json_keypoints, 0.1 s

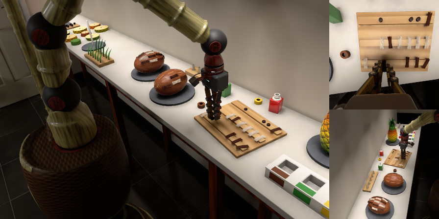R 517 -224 916, 2 1 -100, 5 -100 -1, 11. Base. Camera 48 -921 1510, 30 77 -55, 90 -43 -11
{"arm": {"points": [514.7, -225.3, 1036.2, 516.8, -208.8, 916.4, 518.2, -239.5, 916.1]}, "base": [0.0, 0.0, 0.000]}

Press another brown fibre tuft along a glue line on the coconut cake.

{"arm": {"points": [494.5, -196.1, 1058.0, 502.6, -171.3, 940.0, 504.0, -199.4, 937.6]}}
